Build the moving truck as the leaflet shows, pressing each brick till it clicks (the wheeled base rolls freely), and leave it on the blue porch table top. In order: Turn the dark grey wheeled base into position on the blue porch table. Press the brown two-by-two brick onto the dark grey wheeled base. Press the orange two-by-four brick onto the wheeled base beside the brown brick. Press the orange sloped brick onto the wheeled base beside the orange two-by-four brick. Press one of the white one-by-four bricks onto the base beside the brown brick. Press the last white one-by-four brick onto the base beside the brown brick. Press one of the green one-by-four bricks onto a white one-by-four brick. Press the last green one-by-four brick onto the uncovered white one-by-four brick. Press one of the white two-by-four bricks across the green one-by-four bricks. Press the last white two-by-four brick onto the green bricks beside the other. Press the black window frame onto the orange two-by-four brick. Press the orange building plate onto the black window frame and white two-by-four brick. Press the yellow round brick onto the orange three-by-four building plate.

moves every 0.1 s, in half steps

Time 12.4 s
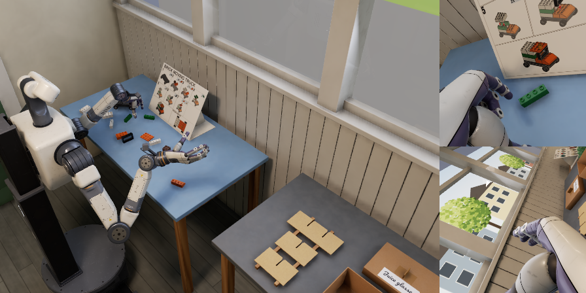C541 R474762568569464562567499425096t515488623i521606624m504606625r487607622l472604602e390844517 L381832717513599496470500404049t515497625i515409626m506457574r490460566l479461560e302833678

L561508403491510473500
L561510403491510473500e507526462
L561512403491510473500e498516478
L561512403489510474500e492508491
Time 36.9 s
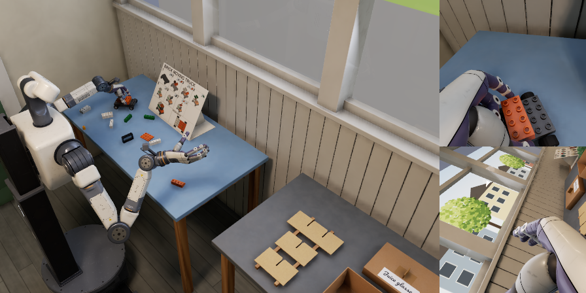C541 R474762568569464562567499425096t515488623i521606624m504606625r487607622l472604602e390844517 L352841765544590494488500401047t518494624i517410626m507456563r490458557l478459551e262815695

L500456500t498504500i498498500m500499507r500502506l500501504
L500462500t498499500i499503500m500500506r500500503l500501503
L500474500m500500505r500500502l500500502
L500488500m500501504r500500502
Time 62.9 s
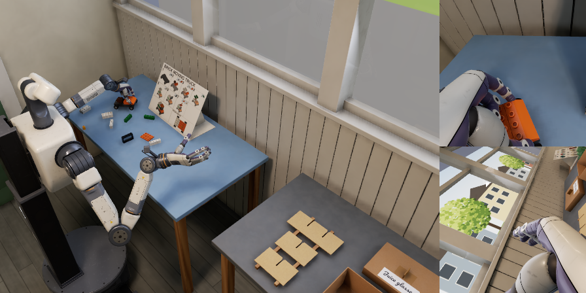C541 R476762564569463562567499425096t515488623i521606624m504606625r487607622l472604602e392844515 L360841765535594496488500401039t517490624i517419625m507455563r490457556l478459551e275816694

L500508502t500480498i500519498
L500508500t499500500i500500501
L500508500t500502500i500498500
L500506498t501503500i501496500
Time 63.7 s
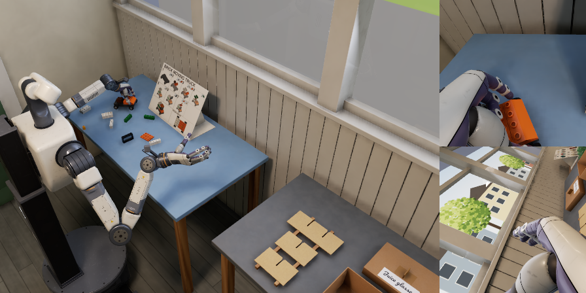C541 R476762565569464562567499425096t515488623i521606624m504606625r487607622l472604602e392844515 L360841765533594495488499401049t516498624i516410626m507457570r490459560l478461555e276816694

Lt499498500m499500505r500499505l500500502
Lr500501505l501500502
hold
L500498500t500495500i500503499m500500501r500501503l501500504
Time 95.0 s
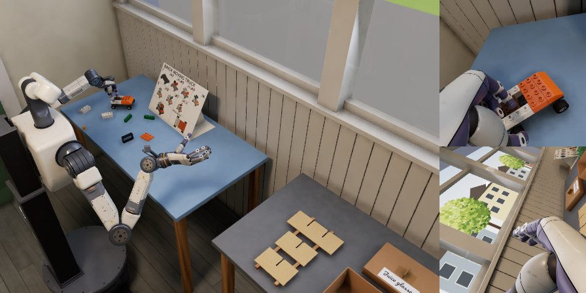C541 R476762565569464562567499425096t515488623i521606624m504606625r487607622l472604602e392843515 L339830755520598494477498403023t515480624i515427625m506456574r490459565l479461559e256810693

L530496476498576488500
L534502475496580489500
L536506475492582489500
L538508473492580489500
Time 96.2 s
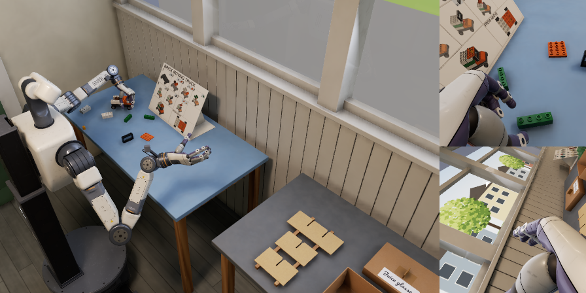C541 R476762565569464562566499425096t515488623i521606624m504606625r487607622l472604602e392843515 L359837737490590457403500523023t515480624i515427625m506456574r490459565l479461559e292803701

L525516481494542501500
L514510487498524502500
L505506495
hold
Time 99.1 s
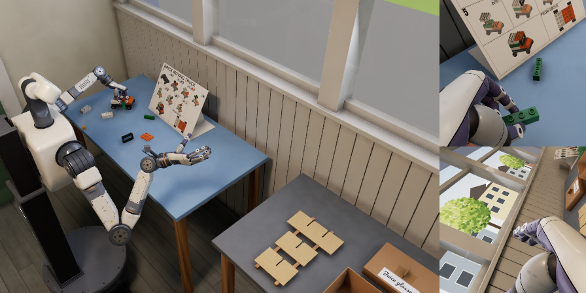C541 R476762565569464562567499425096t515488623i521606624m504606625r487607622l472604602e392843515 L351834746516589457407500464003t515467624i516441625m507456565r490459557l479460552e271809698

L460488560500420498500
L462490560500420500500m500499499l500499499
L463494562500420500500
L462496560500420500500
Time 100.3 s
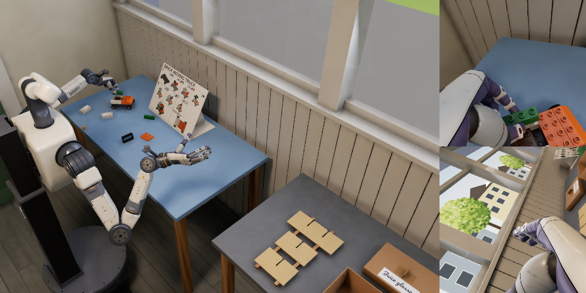C541 R476762565569464562567499425096t515488623i521606624m504606625r487607622l472604602e392844515 L337833773546589496491500400004t515467624i516441625m507455563r490458556l478458551e255810693

hold
hold
L502504500500498502500
L502508500500494502500t502488497r500499500
L502512500
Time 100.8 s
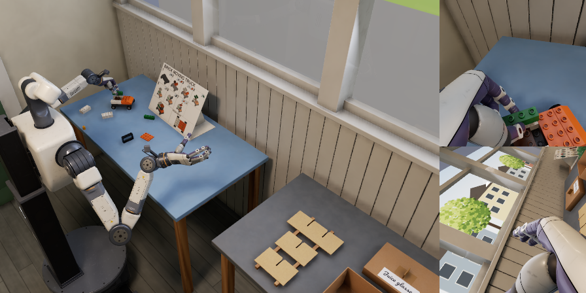C541 R476762565569464562567499425096t515488623i521606624m504606625r487607622l472604602e392844515 L337833773545589497493500400004t515467624i516441625m507455563r490458556l478458551e256810693

L500514500
L498514500
L498512500
hold
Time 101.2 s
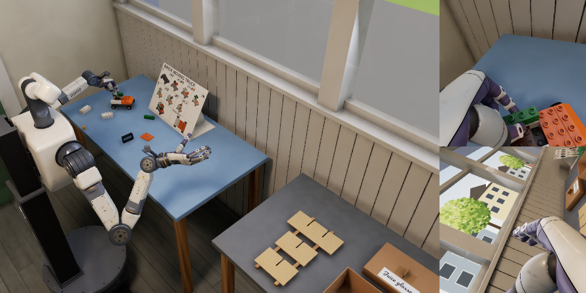C541 R476762565569464562567499425096t515488623i521606624m504606625r487607622l472604602e392844515 L337836773545589497494500400003t516466624i516441625m507455563r490457556l478458551e256811692

L500504500
hold
hold
hold
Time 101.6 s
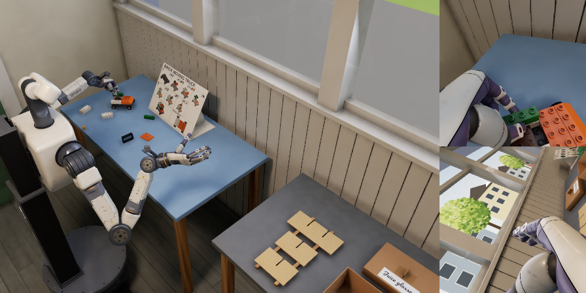C541 R476762565569464562567499425096t515488623i521606624m504606625r487607622l472604602e392844515 L337836773545589497494500400003t516466624i516441625m507455563r490457556l478458551e256811692

L500506500t503480493i503519493m500500501r500500501l500500501
L500514500t504469486i505530486
L500518500t504467484i506532483
L500522500t504467484i506532483m500500499r500500499l501500499
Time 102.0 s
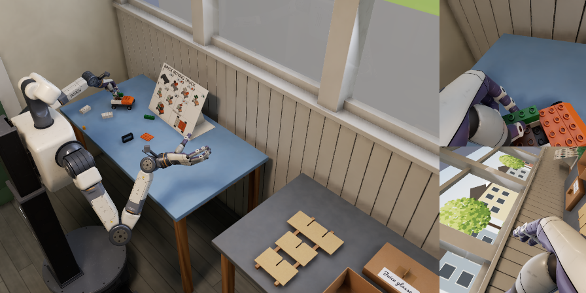C541 R476762565569464562567499425096t515488623i521606624m504606625r487607622l472604602e392843515 L337836773546589498494501400002t517465624i516441625m507455564r490457557l478458552e256811692

L500522500i506533483
L502524502
L500522500
L500526500
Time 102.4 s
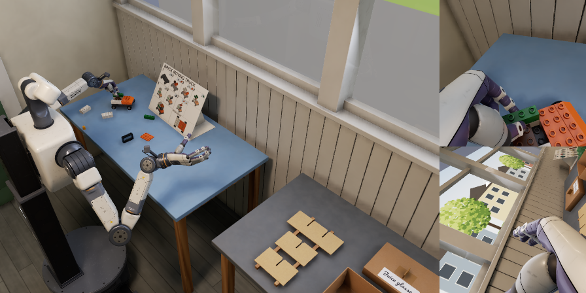C541 R476762565569464562567499425096t515488623i521606624m504606625r487607622l472604602e392844515 L337837773546589498494501400002t517465624i516441625m507455563r490458556l478458551e256812692

L500528500
hold
hold
L500528502
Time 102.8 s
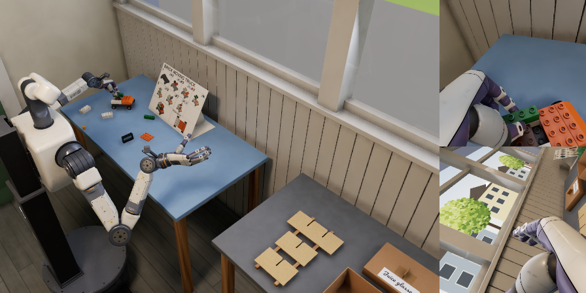C541 R476762564569464562567499425096t515488623i521606624m504606625r487607622l472604602e392844515 L337837773546589499494502400002t517465624i516441625m507455563r490458556l478458551e255812691

hold
hold
hold
L500506502498500502500t501483494i503517493
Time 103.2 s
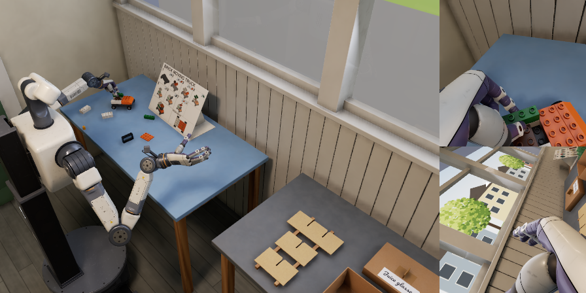C541 R476762564569464562567499425096t515488623i521606624m504606625r487607622l472604602e392844515 L337837773546589499494502400002t517465624i516442625m507455563r490458556l478458551e256812691

L500506500496500503500t500499500i500501500
L502506500t500502500i500498500
L502500500t500504500i499496500
L502486500t499507500i499493500m500500502r500501502l500501501
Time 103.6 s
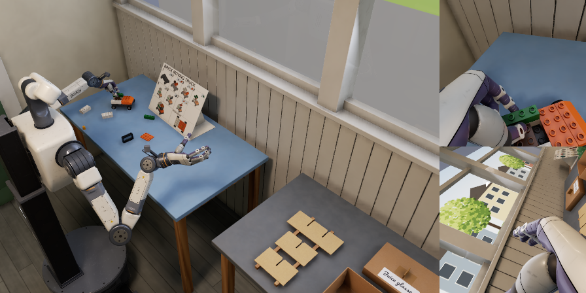C541 R476762565569464562567499425096t515488623i521606624m504606625r487607622l472604602e392844515 L337837773545589497494500400007t517469624i516438625m507455563r490458556l478458551e256812692

L502472502i499493500m500503504r500503503l501503503
L500470500t499504500i500496500m500500505r500502506l500502505
L500478500t499501500i500499500m500500504r500501504
Lm499500507r500500503l500500502
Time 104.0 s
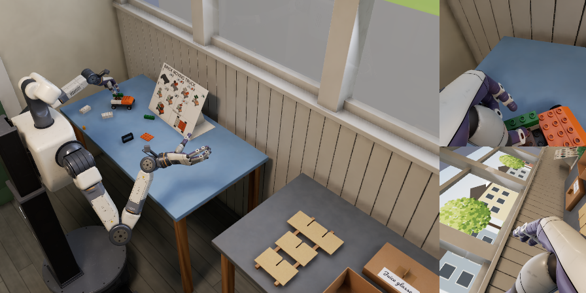C541 R476762565569464562567499425096t515488623i521606624m504606625r487607622l472604602e392843515 L337832773545589497494500400015t516474624i515433626m507456568r490460562l478461556e256810693

Lr500500502l501500502
L500500500m500500505r500500502
Lr500500502
Lr500500502l500500502
Lr500500502e508510497
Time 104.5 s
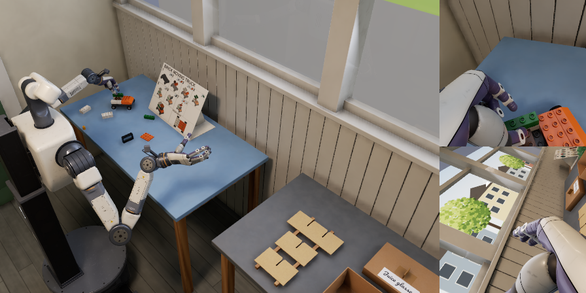C541 R476762565569464562567499425096t515488623i521606624m504606625r487607622l472604602e392843515 L337832773545589497494500400014t515474624i515433626m507457574r490460564l479461558e256810693

Lr500500502l500500502e523528492
Le538544485
Le548550483
Le554550482
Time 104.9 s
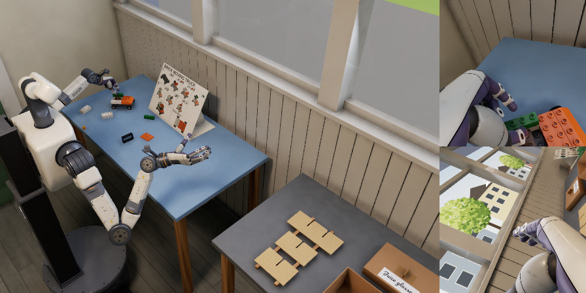C541 R476762565569464562567499425096t515488623i521606624m504606625r487607622l472604602e392843515 L337832773545589497494500400014t515474624i515433626m507456574r490460566l479461560e262817690

Le558546481
Le544530486
hold
hold
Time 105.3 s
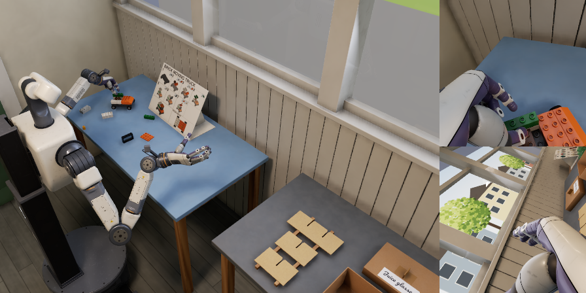C541 R476762565569464562567499425096t515488623i521606624m504606625r487607622l472604602e392843515 L337832773545589497493500400014t515474624i515433626m507456574r490460566l479461560e270823687

hold
L511490492500502498500t500506500i500494500
L527482479499504496500
L551478458499508494500
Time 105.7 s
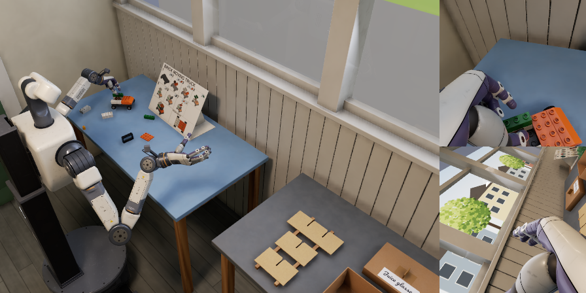C541 R476762565569464562567499425096t515488623i521606624m504606625r487607622l472604602e392843515 L340830771547588496492500400022t515479624i515428626m507456574r490460566l479461560e270823687

L571484442499512492500
L587494431498514490500
L590506426498514490500
L592516424498516488500
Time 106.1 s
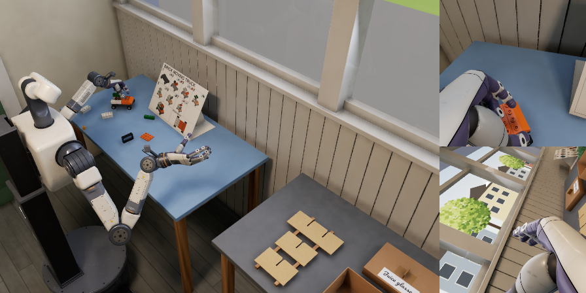C541 R476762565569464562567499425096t515488623i521606624m504606625r487607622l472604602e392843515 L357829757551585491483500401023t515480624i515427626m507456574r490460566l479461560e276827685

L590522426498516488500
L590528426498514488500
L591532428498512490500
L581536434499512492500
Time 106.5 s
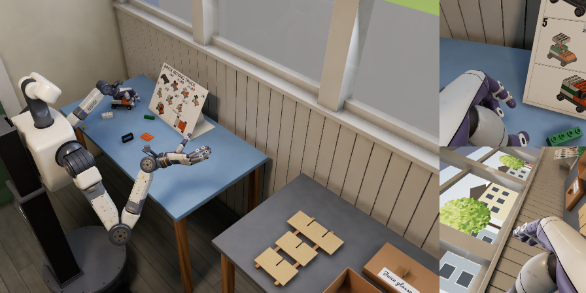C541 R476762565569464562567499425096t515488623i521606624m504606625r487607622l472604602e392843515 L374834742556581485474500403023t515480624i515427626m507456574r490460566l479461560e283833679

L571536444499510494500
L553532458497506496500
L535524471
L517514485
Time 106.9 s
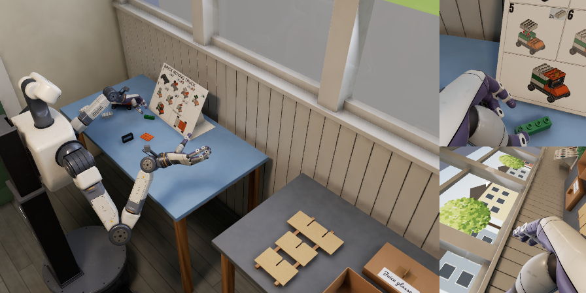C541 R476762565569464562567499425096t515488623i521606624m504606625r487607622l472604602e392843515 L384840734557580482470500404023t515480624i515427626m507456574r490460566l479461560e288837674

hold
hold
hold
L511514496500498500500t500495500i500506500
L523528492502496500500
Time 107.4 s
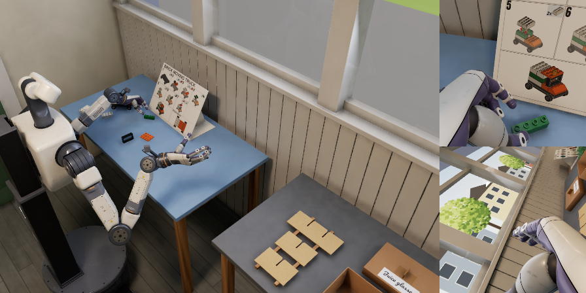C541 R476762565569464562567499425096t515488623i521606624m504606625r487607622l472604602e392843515 L385842734557580482471500404020t515477624i515430626m507456574r490460566l479461560e289838673

L532540488500494500500t500495500i500506500
L531540490500494500500t500496500i500506500
L519532492t500496500i500506500
L508520497t500496500i500506500
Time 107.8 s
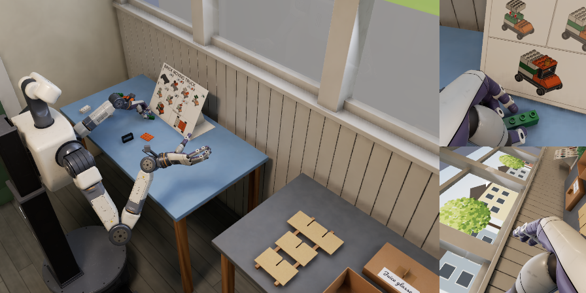C541 R476762565569464562567499425096t515488623i521606624m504606625r487607622l472604602e392843515 L390848732558580484474500403011t515472624i516437626m507456574r490460566l479461560e293840669

L500508500t499496500i500506500
Lt500496500i501506500
L500500500t500496500i501507500
Lt500499500i500503499
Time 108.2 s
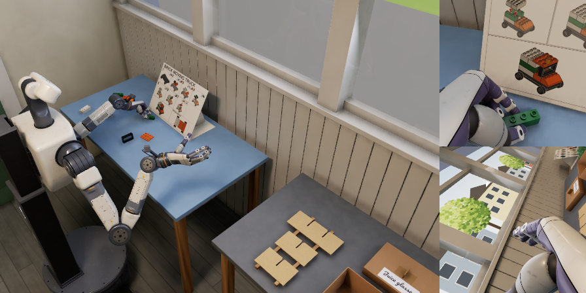C541 R476762565569464562567499425096t515488623i521606624m504606625r487607622l472604602e392843515 L390849732558580484474500403005t515470625i516442627m507456574r490460566l479461560e293840669

Lt501495498i501507497m500500499r500500499l500500499
L500492500t501490497i502510496m500500497r500500497l501500497
L498478502t501487496i502511496
L487456508502498498500m500500497r500500497l501499497
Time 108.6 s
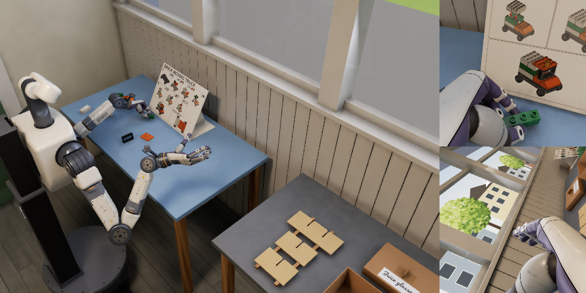C541 R476762565569464562567499425096t515488623i521606624m504606625r487607622l472604602e392843515 L390846732558580484474500403004t515469624i516443625m507456572r490460563l479461557e293840670

L467438518500496500500m500500497r500500497l501500497
L444430529500494500500m500500497r500500497
L424434540500492500500m500500497r500500497l500500498
L411448547500490500500
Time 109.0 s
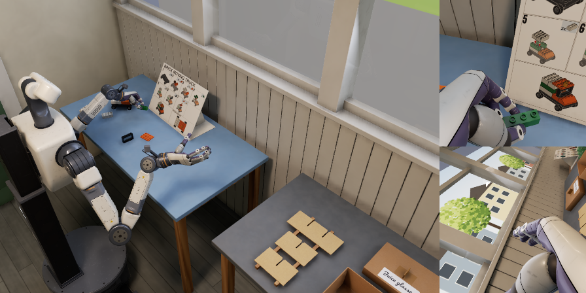C541 R476762565569464562567499425096t515488623i521606624m504606625r487607622l472604602e392843515 L378834739559580488479501402004t515469624i516443625m507456568r490460560l479461554e289837674

L404460550500490500500m500500497r500499497l500499498
L402470551498490500500
L398476553498490500500m500500497l500499498
L396480554500490500500
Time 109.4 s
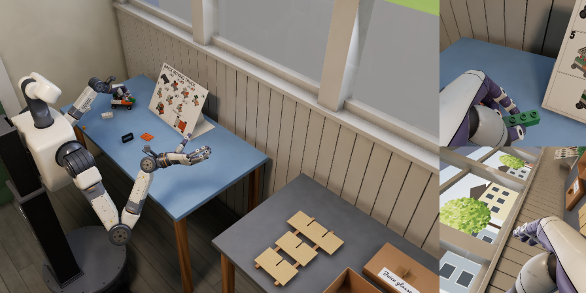C541 R476762565569464562567499425096t515488623i521606624m504606625r487607622l472604602e392843515 L359828749560580491486500401004t515469624i516443625m507456565r491459557l479459552e278834678

L398488553500490500500t502488497m500499498r499499499l500499499
L402494553500492500500
L411500547500492500500
L428504538500494502500m500500499r500498499
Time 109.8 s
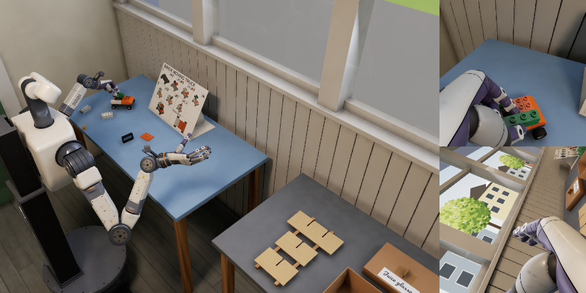C541 R476762565569464562567499425096t515488623i521606624m504606625r487607622l472604602e392843515 L341827759560580495491500400005t515469624i516443625m507455564r490459557l478459551e268832679

L448506528500494502500
L471504518
L487502506
L496500501
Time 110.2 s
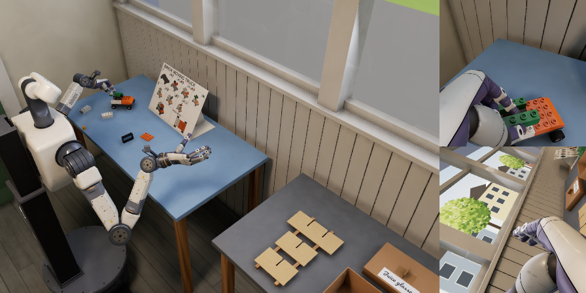C541 R476762565569464562567499425096t515488623i521606624m504606625r487607622l472604602e392843515 L335828762560580496493500400005t515469624i516443625m507455563r490457556l478459551e265831679

hold
hold
L502504500498498500500
L502510500496498499500
L500526500
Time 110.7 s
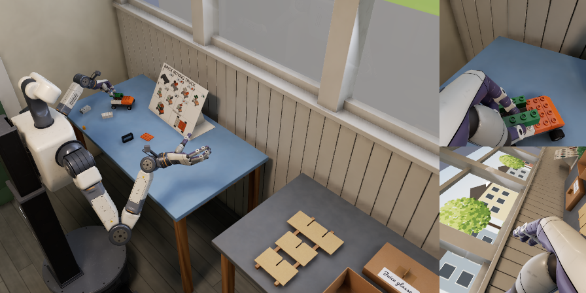C541 R476762565569464562567499425096t515488623i521606624m504606625r487607622l472604602e392843515 L336829762560580495494498400005t515469624i516443625m507455563r490457556l478459551e265831679

L500540502
L500538500
L500524500
L500512500
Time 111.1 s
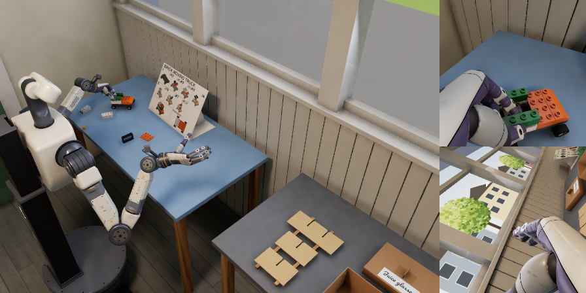C541 R476762565569464562567499425096t515488623i521606624m504606625r487607622l472604602e392843515 L335835762560580495494498400005t515469624i516443625m507455563r490457556l478459551e265833676

L500510500
hold
hold
hold
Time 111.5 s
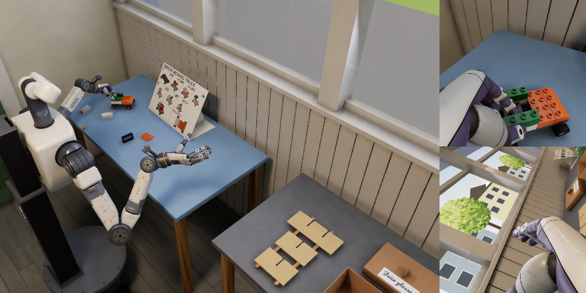C541 R476762565569464562567499425096t515488623i521606624m504606625r487607622l472604602e392843515 L335836762560580495494498400004t516468624i516443625m507455563r490457556l478459551e265833676

hold
L500506500t502480493i503519492m500500501r500500501
L500512500t504469487i506529485l500500501
L500518500t505466485i507532483
